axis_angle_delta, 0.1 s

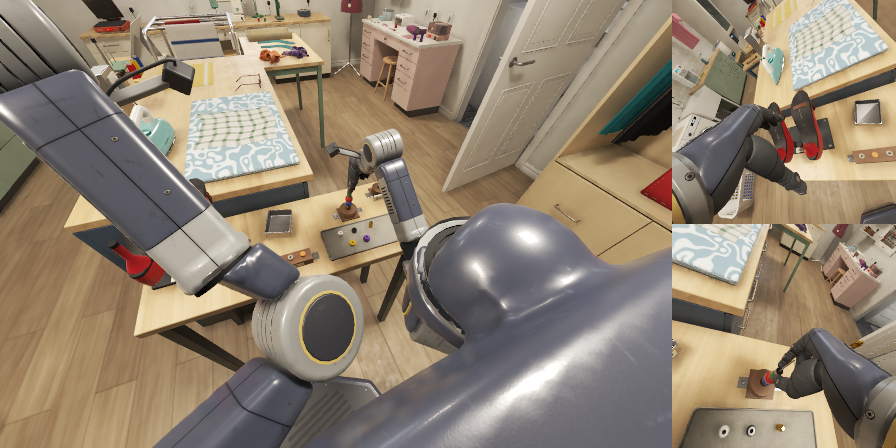R 495 -437 123, 11 14 -98, 79 -62 0, 4, tips 15 32 124, 16 58 126, 6 45 64, -10 42 57, -22 41 52. L 495 -13 344, 0 0 -100, -100 0 0, 96, tips 15 12 123, 21 -106 124, 4 -106 125, -13 -107 122, -28 -104 102. Camera 93 -51 598, 50 -41 -76, -63 -77 0

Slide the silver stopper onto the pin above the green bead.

right position: -0.2 -0.2 0.6; gripper: 0.7; thumb: 0.0 -0.2 0.0; index: 0.0 0.2 -0.1; middle: 0.0 0.0 0.0; ring: 0.0 0.0 0.0; little: 0.0 0.0 0.0
left rotation: -0.66 -0.74 0.17 0.1
